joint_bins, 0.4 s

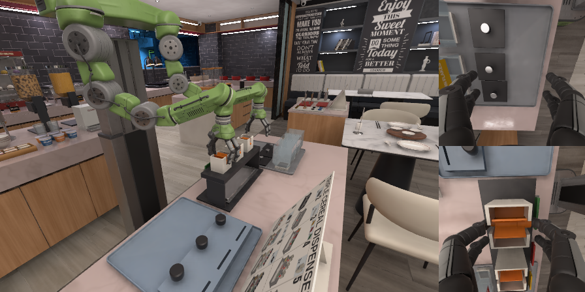R joints -29 3 46 61 123 145 -28, 472 24 192, -4 0 -100, -100 1 4, 61, tips 18 -41 146, 18 36 147, -18 50 147, -18 -51 147. L joints 41 6 40 57 46 -128 5, 437 504 149, 0 0 -100, -100 0 0, 118, tips 18 66 147, 18 -67 147, -18 -67 147, -18 67 147. Torso joints 804. Base. Camera 863 -608 559, -50 77 -39, 85 53 -3

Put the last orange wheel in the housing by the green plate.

128 130 120 130 134 120 134 92 128 128 128 128 128 128 128 128 128 128 128 128 128 128 128 128 128 128 128 238 128 128 128 128 128 128 128 128 128 128 128 128 128 128 128 128
